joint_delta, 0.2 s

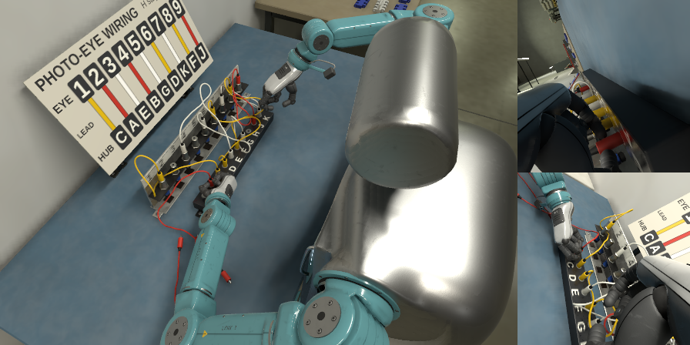R joints 92 90 -89 125 96 -52 -13, 389 -316 193, 0 0 -100, 69 72 0, 14, tips 17 27 106, 18 67 107, 6 43 74. L joints 53 19 -84 90 4 -17 -27, 502 -99 49, 86 -31 -41, 34 94 1, 9, tips 17 -29 106, 18 -61 109, 6 -45 63. Torso joints 349. Base. Camera 101 389 909, 27 -54 -80, -90 -44 0

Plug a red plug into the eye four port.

R500500500500500500501500t500500500i500500500m500500499 L491512504529494484500500t501499500i499498500m500501506 B500500500
